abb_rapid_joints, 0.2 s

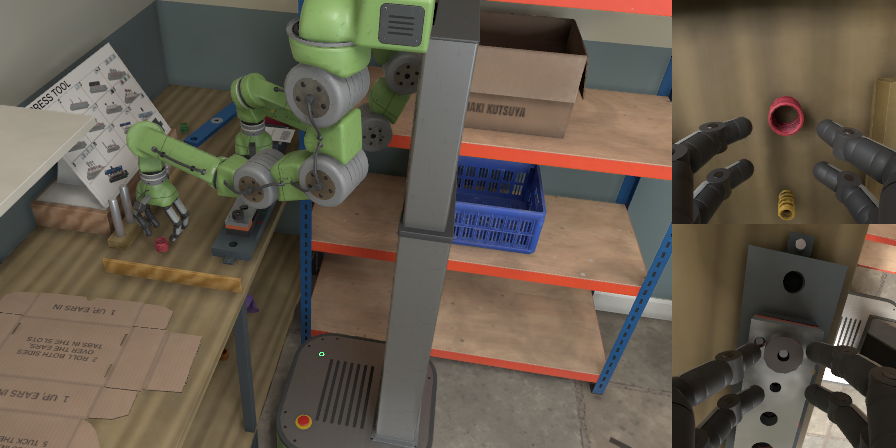R joints -13 -38 49 103 62 -150 -118, 333 -140 86, 0 0 -100, -98 -22 0, 33, tips 19 -24 146, 18 24 147, -18 24 147, -18 -24 147. L joints -18 -6 60 42 140 119 -28, 507 62 47, -1 0 -100, 100 -10 -1, 47, tips 18 32 147, 18 -32 147, -18 -32 147, -18 32 146. Torso joints 753. Base. Camera -97 1131 985, 13 -78 -62, -98 -19 3
T_ROB_R: MoveAbsJ [-13.0,-38.0,48.7,103.2,61.8,-150.1,-118.0], vmax, fine, tool0;
T_ROB_R: g_MoveTo 32.6;
T_ROB_R: Set_thumb [18.6,-24.2,146.4];
T_ROB_R: Set_index [18.4,24.4,147.0];
T_ROB_R: Set_middle [-18.4,24.0,146.6];
T_ROB_R: Set_ring [-18.4,-23.9,146.6];
T_ROB_L: MoveAbsJ [-17.6,-5.7,59.9,41.9,139.6,118.9,-28.2], vmax, fine, tool0;
T_ROB_L: g_MoveTo 47.3;
T_ROB_L: Set_thumb [18.4,31.5,146.7];
T_ROB_L: Set_index [18.4,-31.8,146.8];
T_ROB_L: Set_middle [-18.4,-31.7,147.1];
T_ROB_L: Set_ring [-18.4,31.9,146.5];
Set_torso [752.6];
Set_base [0.0,0.0,0.0];

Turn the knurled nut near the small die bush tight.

T_ROB_R: MoveAbsJ [-12.6,-39.2,48.4,104.9,62.6,-150.9,-143.7], vmax, fine, tool0;
T_ROB_R: g_MoveTo 33.0;
T_ROB_R: Set_thumb [18.6,-24.0,146.4];
T_ROB_R: Set_index [18.4,24.9,146.9];
T_ROB_R: Set_middle [-18.4,23.9,146.7];
T_ROB_R: Set_ring [-18.4,-23.8,146.6];
T_ROB_L: MoveAbsJ [-17.6,-5.8,60.3,41.9,139.4,119.3,-28.5], vmax, fine, tool0;
T_ROB_L: g_MoveTo 47.4;
T_ROB_L: Set_thumb [18.4,31.4,146.7];
T_ROB_L: Set_index [18.4,-31.9,146.8];
T_ROB_L: Set_middle [-18.4,-31.8,147.0];
T_ROB_L: Set_ring [-18.4,32.3,146.5];
Set_torso [750.1];
Set_base [-0.1,0.0,0.0];
